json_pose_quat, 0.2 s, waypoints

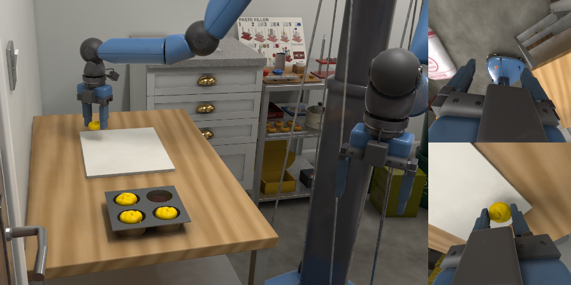R 267 -683 63, 0 0 -100, 15 -99 0, 44. L 561 180 210, 0 0 -100, 0 -100 0, 94. Base. Camera 1367 274 618, -82 -41 -39, -47 88 5
{"right": {"position": [0.267, -0.683, 0.063], "rotation": [0.001, 0.997, 0.076, 0.001], "gripper": 0.044}, "left": {"position": [0.561, 0.180, 0.210], "rotation": [0.001, -1.000, 0.000, 0.000], "gripper": 0.094}, "base": [0.000, 0.000, 0.000]}

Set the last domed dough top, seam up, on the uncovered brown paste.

{"right": {"position": [0.293, -0.639, 0.071], "rotation": [0.001, 0.997, 0.077, 0.001]}, "left": {"position": [0.561, 0.181, 0.210], "rotation": [0.000, -1.000, 0.000, 0.000]}}
